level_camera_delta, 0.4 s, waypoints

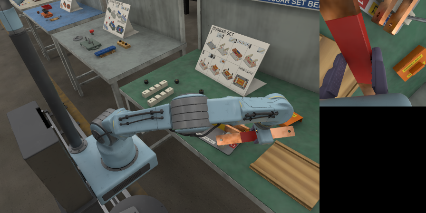R 292 693 638, -12 91 39, -3 -40 92, 40. Camera 824, -8 63 77, 99 12 0

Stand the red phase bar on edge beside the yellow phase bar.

R446474547536533495490
